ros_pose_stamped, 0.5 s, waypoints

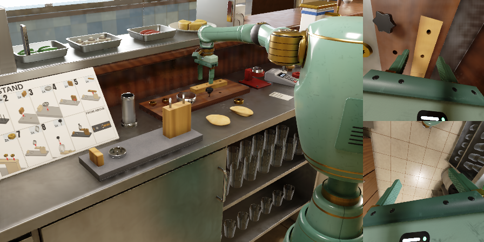R 335 -340 1183, 0 0 -100, 22 98 0, 110. L 518 546 974, 0 0 -100, 66 75 0, 65. Base. Camera -1147 356 1557, 89 16 -43, 18 -98 1
right_pose: {position: {x: 0.3353, y: -0.3397, z: 1.1829}, orientation: {x: -0.108, y: -0.994, z: 0.000, w: 0.000}}
right_gripper: {position: 0.1100}
left_pose: {position: {x: 0.5179, y: 0.5458, z: 0.9739}, orientation: {x: 0.352, y: 0.936, z: 0.000, w: 0.001}}
left_gripper: {position: 0.0649}
base: {forward: 0.0000, left: 0.0000, turn_left: 0.000}

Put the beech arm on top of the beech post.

right_pose: {position: {x: 0.3353, y: -0.3396, z: 1.1829}, orientation: {x: -0.108, y: -0.994, z: 0.000, w: 0.000}}
left_pose: {position: {x: 0.5178, y: 0.5461, z: 0.9394}, orientation: {x: 0.352, y: 0.936, z: -0.003, w: 0.002}}
base: {forward: 0.0001, left: 0.0000, turn_left: 0.000}
